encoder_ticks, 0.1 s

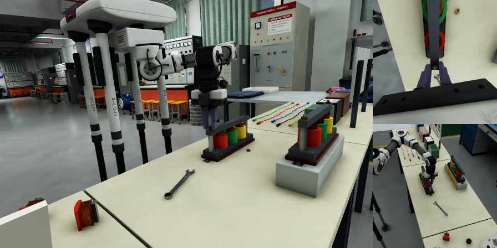R joints -53 98 91 124 84 84 6, 634 -63 123, 0 0 -100, 97 23 0, 19. Torso joints 628. Base. Camera 1083 -609 312, -70 67 -25, 71 70 -7
1445,3165,3087,3459,3001,3009,2118,19,628,0,0,2048

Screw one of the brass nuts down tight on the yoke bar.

1444,3182,3096,3460,2991,2991,1795,19,628,0,0,2048
